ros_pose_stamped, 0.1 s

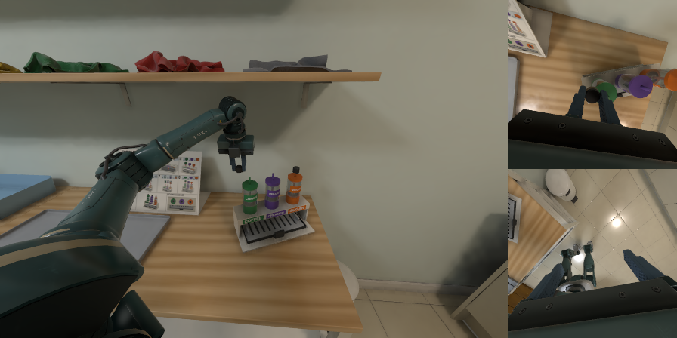R 404 -255 497, 0 0 -100, 0 -100 0, 110. L 523 399 289, 22 12 -97, 49 -87 1, 25. Base. Head 34 27. Camera 105 52 554, 74 50 -45, 56 -83 0
right_pose: {position: {x: 0.4039, y: -0.2552, z: 0.4968}, orientation: {x: 1.000, y: 0.000, z: 0.000, w: 0.000}}
right_gripper: {position: 0.1100}
left_pose: {position: {x: 0.5227, y: 0.3993, z: 0.2893}, orientation: {x: -0.959, y: -0.253, z: -0.125, w: 0.030}}
left_gripper: {position: 0.0246}
base: {forward: 0.0000, left: 0.0000, turn_left: 0.000}
head: {pan: 0.597, tilt: 0.466}

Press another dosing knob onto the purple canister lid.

left_pose: {position: {x: 0.5487, y: 0.3556, z: 0.2913}, orientation: {x: -0.967, y: -0.219, z: -0.130, w: 0.027}}
left_gripper: {position: 0.0137}
